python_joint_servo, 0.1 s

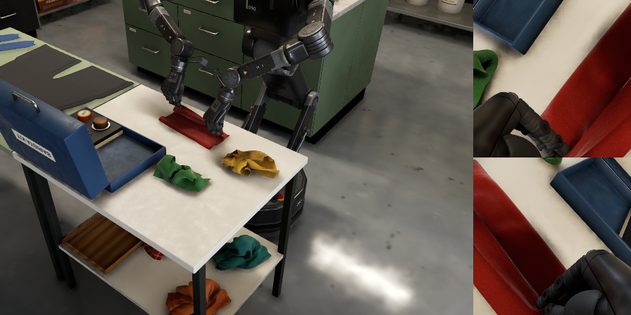R joints 79 38 -110 106 43 -56 75, 452 -120 46, -13 -3 -99, 97 21 -14, 0, tips 14 49 123, 24 52 126, 5 37 120, -10 44 55, -22 42 51. L joints 88 29 -118 90 66 -44 54, 493 111 44, -23 9 -97, -90 36 24, 0, tips 14 -37 125, 24 -47 125, 7 -50 127, -10 -43 56, -22 -42 51. Torso joints 352. Base. Camera 1643 998 1044, -65 -45 -61, -59 81 3
right.servo_j([1.387, 0.665, -1.912, 1.845, 0.743, -0.979, 1.316])
right.gripper.move(0.000)
right.move_thumb(0.014, 0.049, 0.123)
right.move_index(0.024, 0.052, 0.126)
right.move_middle(0.005, 0.037, 0.120)
right.move_ring(-0.010, 0.044, 0.055)
right.move_little(-0.022, 0.042, 0.051)
left.servo_j([1.534, 0.509, -2.068, 1.572, 1.154, -0.776, 0.936])
left.gripper.move(0.000)
left.move_thumb(0.014, -0.037, 0.125)
left.move_index(0.024, -0.047, 0.125)
left.move_middle(0.007, -0.050, 0.127)
left.move_ring(-0.010, -0.043, 0.056)
left.move_little(-0.022, -0.042, 0.051)
torso.move(0.352)
base.move(0.000, 0.000, 0.000)

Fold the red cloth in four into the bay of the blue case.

right.servo_j([1.428, 0.662, -1.892, 1.806, 0.817, -0.970, 1.249])
right.move_thumb(0.017, 0.063, 0.116)
right.move_index(0.020, 0.037, 0.120)
right.move_middle(0.005, 0.039, 0.121)
right.move_little(-0.021, 0.042, 0.051)
left.servo_j([1.554, 0.496, -2.045, 1.524, 1.214, -0.781, 0.869])
left.move_thumb(0.021, -0.079, 0.101)
left.move_index(0.016, -0.028, 0.115)
left.move_middle(0.003, -0.027, 0.112)
